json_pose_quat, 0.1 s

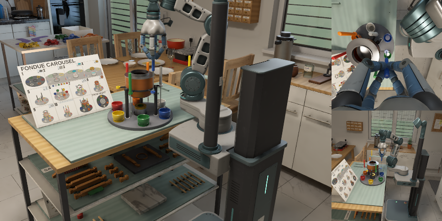R 348 112 344, 1 0 -100, -71 71 0, 7, tips 0 -13 156, 13 0 156, 0 13 156, -13 0 156. Base. Camera -762 990 673, 70 -60 -39, -65 -76 1
{"arm": {"position": [0.348, 0.112, 0.344], "rotation": [0.004, -0.383, 0.924, 0.001], "gripper": 0.007, "thumb": [0.000, -0.013, 0.156], "index": [0.013, 0.000, 0.156], "middle": [0.000, 0.013, 0.156], "ring": [-0.013, 0.000, 0.156]}, "base": [0.000, 0.000, 0.000]}

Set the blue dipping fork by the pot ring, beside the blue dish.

{"arm": {"position": [0.348, 0.114, 0.331], "gripper": 0.000, "thumb": [0.000, 0.002, 0.147], "index": [-0.013, 0.000, 0.139], "middle": [0.000, -0.012, 0.140], "ring": [0.012, 0.000, 0.140]}}
